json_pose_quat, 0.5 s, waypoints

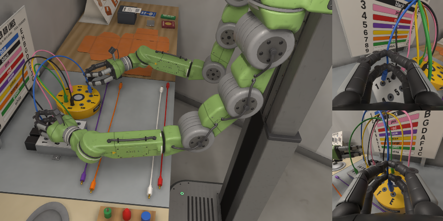R 608 -117 139, 81 57 -15, 56 -82 -12, 0, tips 18 -3 147, 18 7 148, -18 8 148, -18 -6 148. L 700 139 139, 81 -56 -16, -55 -83 11, 0, tips 18 3 148, 18 -7 148, -18 -6 148, -18 5 147. Base. Camera 306 867 839, -2 -76 -64, -99 -5 9
{"right": {"position": [0.608, -0.117, 0.139], "rotation": [0.235, -0.737, -0.185, -0.606], "gripper": 0.000, "thumb": [0.018, -0.003, 0.147], "index": [0.018, 0.007, 0.148], "middle": [-0.018, 0.008, 0.148], "ring": [-0.018, -0.006, 0.148]}, "left": {"position": [0.700, 0.139, 0.139], "rotation": [0.228, 0.738, -0.187, 0.607], "gripper": 0.000, "thumb": [0.018, 0.003, 0.148], "index": [0.018, -0.007, 0.148], "middle": [-0.018, -0.006, 0.148], "ring": [-0.018, 0.005, 0.147]}, "base": [0.000, 0.000, 0.000]}

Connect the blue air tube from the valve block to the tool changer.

{"right": {"position": [0.608, -0.119, 0.129], "gripper": 0.001, "thumb": [0.018, 0.018, 0.135], "index": [0.018, -0.025, 0.128], "middle": [-0.018, -0.024, 0.128], "ring": [-0.018, 0.025, 0.128]}, "left": {"position": [0.698, 0.135, 0.129], "rotation": [0.226, 0.736, -0.193, 0.609], "thumb": [0.018, -0.019, 0.134], "index": [0.018, 0.026, 0.128], "middle": [-0.018, 0.024, 0.128], "ring": [-0.018, -0.024, 0.128]}}
